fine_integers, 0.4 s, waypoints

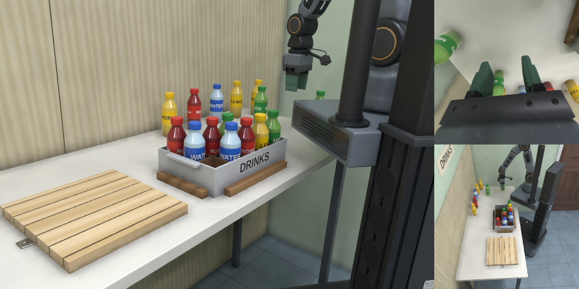R 335 122 179, 0 0 -100, -61 79 0, 48. Base. Camera -778 630 388, 92 -21 -33, -21 -98 4
33451,12203,17930,10091,-29743,-14,4792,0,0,0

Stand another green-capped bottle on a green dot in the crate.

42680,-1872,16633,10089,-29771,15,4792,18,1,5
